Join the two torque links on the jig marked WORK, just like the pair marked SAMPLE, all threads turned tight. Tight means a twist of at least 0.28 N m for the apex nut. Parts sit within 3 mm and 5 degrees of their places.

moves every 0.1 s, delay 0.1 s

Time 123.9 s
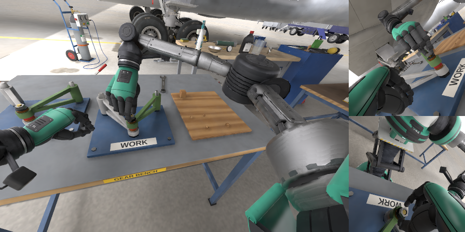C539 R470565335499600499502499400014t515526625i515568625m507543574r490541566l478539559e543524327 L436574326520580557469560426000t515459623i521449625m504450625r488449622l473447610e380526210 E469530

R500500500501458499500e467476491
R500499500501475499500e480476492
R501499500501490499500
hold
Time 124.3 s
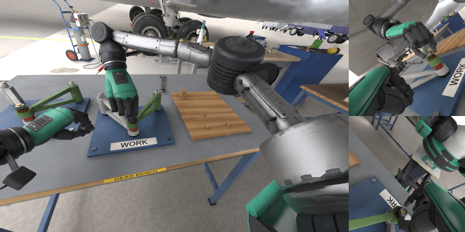C539 R470565335499600499550500414014t515526625i515568625m507543574r490541566l478539559e530517324 L436574326520580557469560426000t515459623i521449625m504450625r488449622l473447610e380525211 E469530

R501500501
Rt500502500i500499500
Rt500505500i500496500
R500499500501501500500t500505500
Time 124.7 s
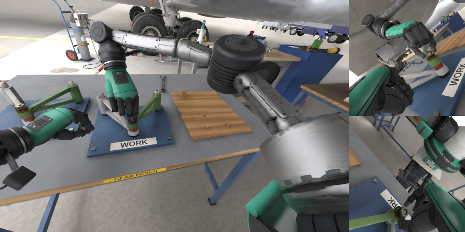C540 R470565335500600500551500414013t515527625i515567625m507543574r490541566l478539559e529516324 L436574326520580557469560426000t515459623i521449625m504450625r488449622l473447610e380525210 E469530

R500500501501502500500t500505500i500496500
R500500501501504499500t500505500i500495500
R501500500500513499500t500505500
R501500499500525500500t500501500i500498500e516500504
